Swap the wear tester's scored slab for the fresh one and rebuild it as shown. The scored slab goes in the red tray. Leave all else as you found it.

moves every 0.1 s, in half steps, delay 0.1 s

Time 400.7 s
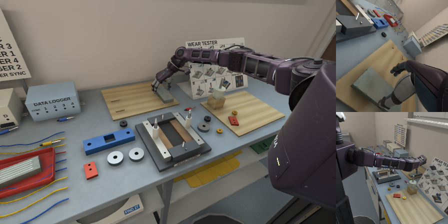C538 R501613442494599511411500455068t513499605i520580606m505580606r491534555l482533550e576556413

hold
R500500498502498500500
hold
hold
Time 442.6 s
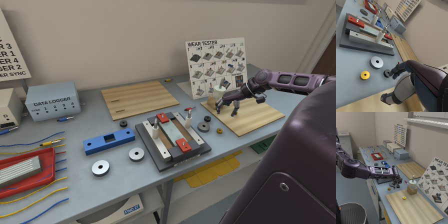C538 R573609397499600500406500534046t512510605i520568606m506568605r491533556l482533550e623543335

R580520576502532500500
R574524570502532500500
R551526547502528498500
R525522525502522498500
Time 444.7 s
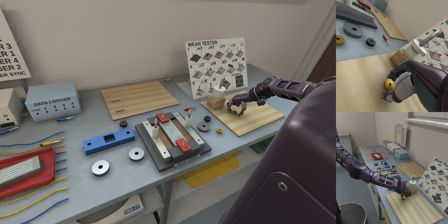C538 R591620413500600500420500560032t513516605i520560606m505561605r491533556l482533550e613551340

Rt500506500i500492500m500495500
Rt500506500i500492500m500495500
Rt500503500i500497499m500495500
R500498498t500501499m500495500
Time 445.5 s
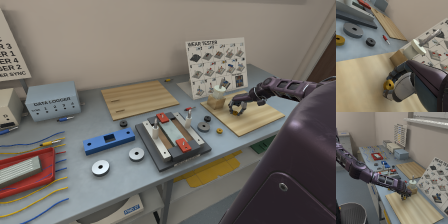C538 R591620413500600500420500560020t512520605i521552606m505552606r491533556l482533550e612551340

Rt502519495m500494497r500500497
R498496498i498489496m500493496l500500498
R498490498r500500498
R484480493500496500500t503519494r500500498l500500498
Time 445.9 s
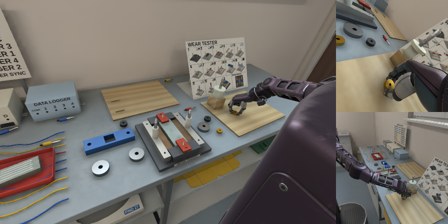C538 R591620413500600500420500560018t512522605i521552606m506553605r491533553l482534547e613551340

R459466484500486500500t503520494i497489496r500500498
R429460476500480500500m499492497r500500498l501501498
R404464469500480500500t503520494i497488496r500500498
R388472464500482500500t503521494r500501498l500501498e498480508
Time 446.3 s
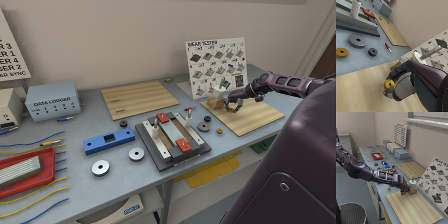C538 R582615410500600500415500552018t512522605i521552606m505553605r492533550l482534545e615548339

R382476460500482500500t503523492i498487495m500491496r500501498e489480515
R382476460500480500500i497486495e479488517
R384478460500478500500i497486495r500501499l500500499e471496520
R382478462500478502500r500501499
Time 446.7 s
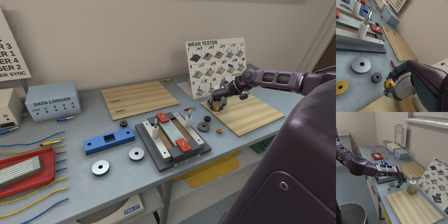C538 R560610403501600500409500541018t512522605i521552606m506553605r492534548l482535543e614545341

R382478462500478500500
R382478460498478500500
R382478460498478500500
R382476460500478502500
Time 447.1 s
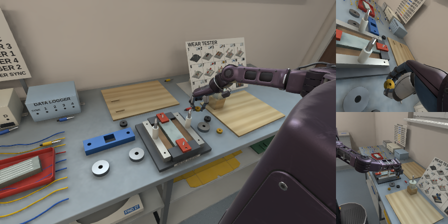C538 R537606397501600500404501527018t512522605i521552606m506553605r492535547l482535543e606545346

R382478462500480502500e431496526
R382480462500480500500
R382484462500482500500
R400496465500482500500
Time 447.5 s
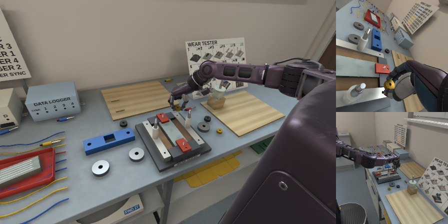C538 R515603390500600500401500514018t512522605i521552606m506553605r492535547l482535543e592545351

R431510476502482500500
R463516486502486500500
R486510493t504523492r500501499
R496502496500498502500
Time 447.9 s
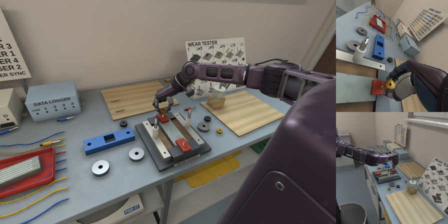C538 R502604386501600500400501504018t512522605i521552606m506553605r492535547l482535543e580547352

hold
hold
R500500496
hold
R502502494
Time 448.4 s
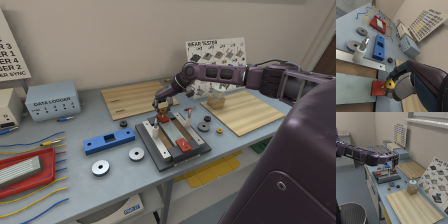C538 R502605386500600500400500503018t512522605i521552606m506553605r492536547l482535543e580547352

R502506494
R502510496
R500510498
R498508498
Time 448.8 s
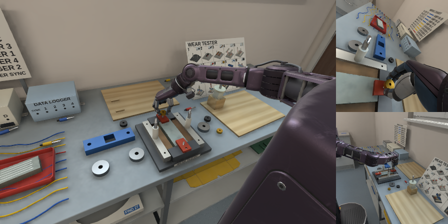C538 R503606385500600500400500503018t512522605i521552606m506553605r492536547l482535543e580548352

R498508498
R500508498
hold
hold
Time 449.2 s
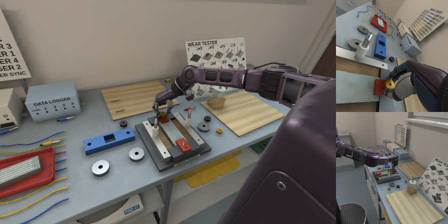C538 R503608386500600500400500503018t512522605i521552606m506553605r492536547l482535543e580549352

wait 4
R502500498
hold
R502498498500500498500
hold
hold
Rt503518495i498488496m499492497
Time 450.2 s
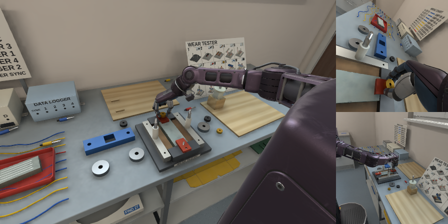C538 R503608386500600500400500503018t512523605i521552606m506553605r492536547l482535543e580549352

Rt501507499i499495499m500497499
Rt500499500i500501500m500501500
R500496498t500497500i499503500m500503500
Rt500495500i499504500m500504500
R500492496t500489499i500514498m500512499r500499501l501498502
R500482496t500493500i499515498m500510500r500498505l500498505
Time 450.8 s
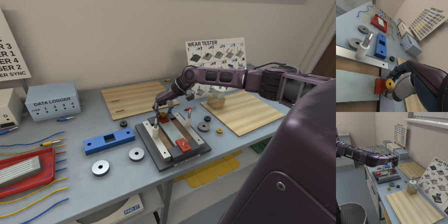C538 R503608386500600500400500503025t512519605i521556607m505557605r492536547l482535543e580549352

R502472498500502500500i499508499m500506500r500499504l500499503
R520470497502514500500i499500500r500501504l500500502
R544476496500528500500r500500504l501500501e560472499
R580490492500534500500r500499504e590472489
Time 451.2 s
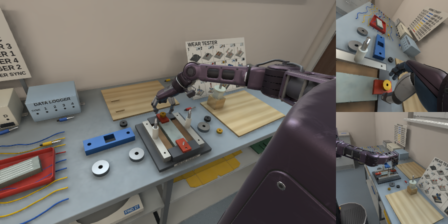C538 R504604386500600500400500506042t512512605i520568605m505566605r492535551l482533546e582547352

R606500490500534500500i500499500l500500501
R622510489500534500500l500500501
R624514489500538500500t500501500l500500501
R624516491500540500500l500500501
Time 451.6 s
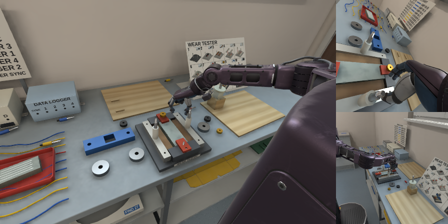C538 R522603384500600500404500529041t512512605i520566605m505566605r492534555l482533548e601543348

R624518491500540500500l500500502
R622518491498538500500
R618522490498536500500
R608536490500538500500
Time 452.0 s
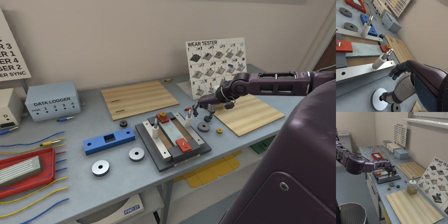C538 R546607383500600500415500553040t512513605i520566605m505566605r492534555l482533550e620540338

R590546491500538498500
R558548495500534498500
R528540498500526500500
R506524500500514500500
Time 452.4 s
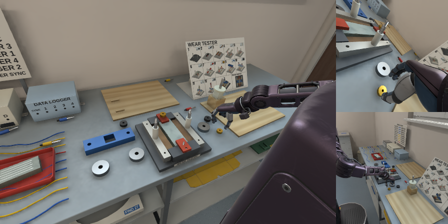C538 R564615381500600500431500572040t512513605i520566605m505566605r492534555l482533550e628540330

hold
R498502498
hold
hold
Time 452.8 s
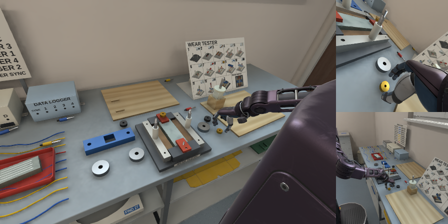C538 R565618382500600500435500576040t512513605i520566605m505566605r492534555l482533550e628541330

R500518498t500505500i500495500m500495500
R498534496
R498532496t500505500i500495500m500495500
Rt500505500i500495500m500495500
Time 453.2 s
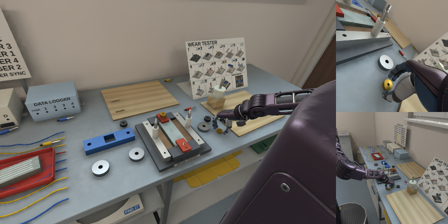C538 R565622381500600500435500576032t512517605i520561605m505562605r492534555l482533550e627543331

Rt500505500i500495500m500495500
Rt500505500i500495500m500495500
Rt500505500i500495500m500495500
Rt500500499i500499500m500495500
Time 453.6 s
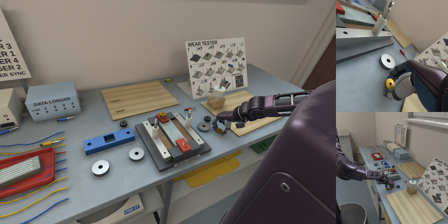C538 R565623381500600500435500576022t512522605i520556605m505556605r492534555l482533550e627544331

Rt501506498i500498499m500498499
Rt501514496i499494498m500496498r500500498l500500498
Rt501517495i499493498m500495497l501500498
Rt501515496m500494497r500500497
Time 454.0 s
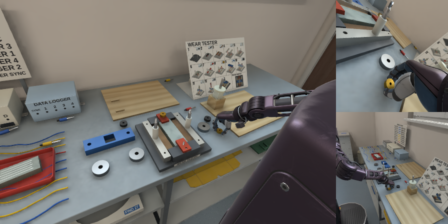C538 R565623381500600500435500576020t513523604i520555605m505555605r492534554l482533549e627544331

Rt501515496i499492498m499493497l501501498
Rr500500498
Rr500500498l500500498
R498498500t501515495r500500498l500500498
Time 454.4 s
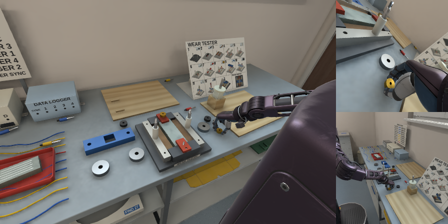C538 R565623381500600500435500576019t513524604i520555605m505555605r492534552l483534547e627544331

Rt501516495i498491497m500492497r500500498
Rr500500498l500500498
Rr500501498
Rt501517495l500501499
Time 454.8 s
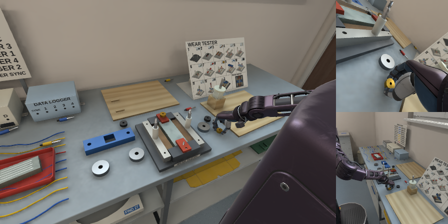C538 R565623381500600500435500576019t513524604i520555605m505555605r492534549l482533544e627544331

Rl500501499
R498496498t501518494i499490497r499501499
R498492498m500491496l500501499
R489480491500494500500t502519494
R473466479500482500500r500501499
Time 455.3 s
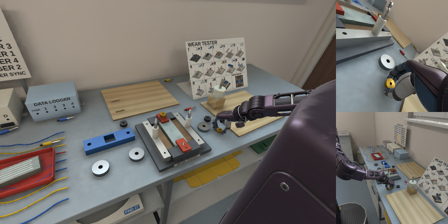C538 R565622381500600500435500576018t512524604i520555605m505555605r491535548l482535543e627543331

R448456461500474500500i498490497
R423452444500472500500e491490513
R408454433500472500500e485496517
R402456429500470500500e475502523
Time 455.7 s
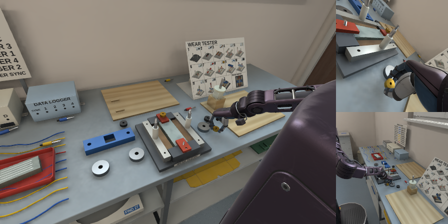C538 R557615375500600500425500566018t512524604i520555605m505554605r492536547l482535543e627541332

R402458427500468500500e465508528
R402460427500468500500e458510532
R400464425500470500500e450512537
R400468425500470500500
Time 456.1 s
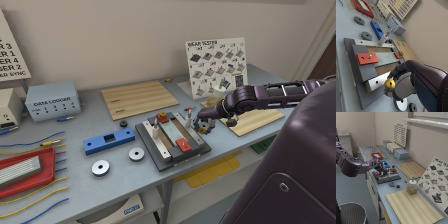C538 R538607362500600500413500550018t512524604i520555605m505554605r492536547l482535543e621542337

R417482438500472500500
R446500461500474500500
R475512481498482500500
hold
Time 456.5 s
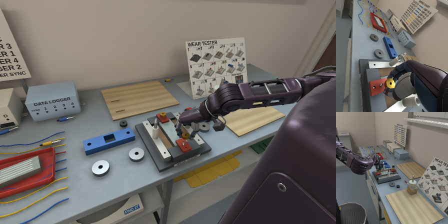C538 R523603351501600501406500533018t513524604i520555605m505554605r492536547l482535543e610545343

R500504496500498502500
R500500498
hold
hold
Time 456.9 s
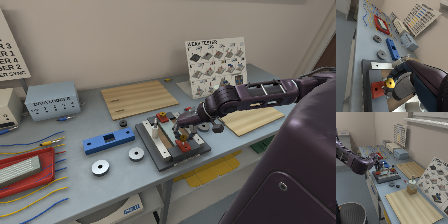C538 R522605350500600500404500529018t513524604i520555605m505554605r492536547l482535543e609546343

R502502496
R504504494
R504506494t501520493i499489497
R502508496
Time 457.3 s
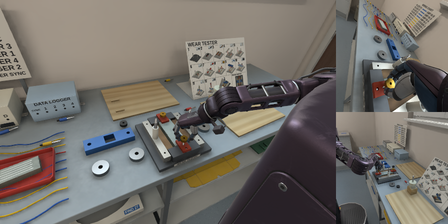C538 R522605349500600500404500529018t513524604i520555605m505554605r492536547l482535543e610546343

R500510498
R500512498
R498510498
R498510498
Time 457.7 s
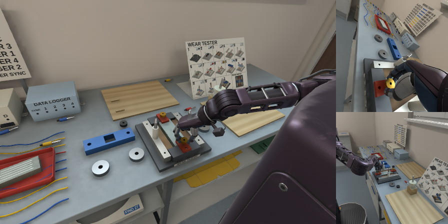C538 R523607349500600500404500529018t512524604i521555605m505554605r492536547l482535543e610547343

hold
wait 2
Rt501515496i498492498m500493498
R500496498t500505499i499497499m500498499
Rt500499500i500501500m500501500
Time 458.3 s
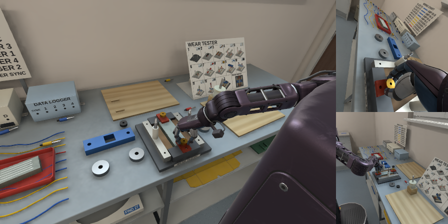C538 R522608349500600500404500529019t512524604i520554605m504555605r492536547l482535543e610548343

Rt500497500i500503500m500503500
R498496498t500495500i500505500m500505500
R498492498t501491500i500509500m500509500r500499503l500499503
R498484498t501494500i500507500m501506500
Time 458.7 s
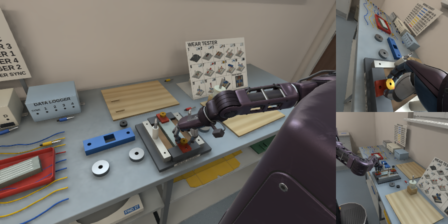C538 R522608349500600500404500529027t512519605i520559605m504559605r492536547l482535543e610548343

R498474498i500503500r500498506l501498505
R488468495r500499504l500500503
R477470491r500500503l500500502
R471478490500498498500r500500502l500500501
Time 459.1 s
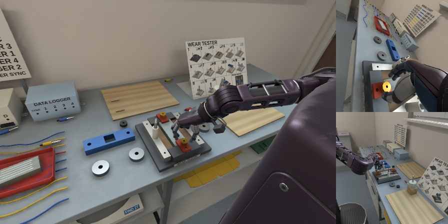C538 R521603349500600500404500530037t512515604i520564605m505564605r492534553l482534548e610546343

R473488491l500500501
R484494493r500500502l500500501
hold
hold
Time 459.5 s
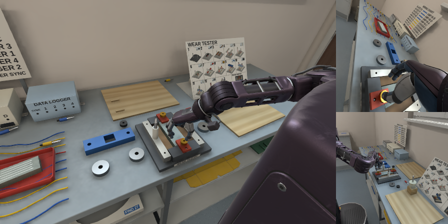C538 R517601348501600500404500529037t512514604i520564605m505564605r492534555l482534549e606546345

Rl501499501
hold
Rt504502500i500504500m500501500
Rt525514498i500516499m500511502r500499504l500500501
Rt541532488i501534493m500533500r499507529l500499511
Rt539548474i502548480m499550490r495543545l493517534
